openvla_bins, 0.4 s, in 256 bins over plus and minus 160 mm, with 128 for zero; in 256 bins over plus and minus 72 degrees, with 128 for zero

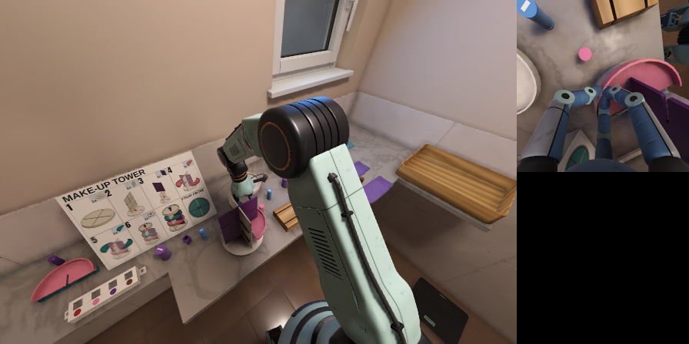R -37 141 712, 20 80 57, -30 60 -74, 0, tips 0 -10 146, 4 3 146, -2 4 144. Base. Head -14 44. Camera 685, 0 -72 -70

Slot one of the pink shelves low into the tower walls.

120 133 124 128 128 128 54 128 128 128 128 128 128 128 128 128 128 128 128 128 128
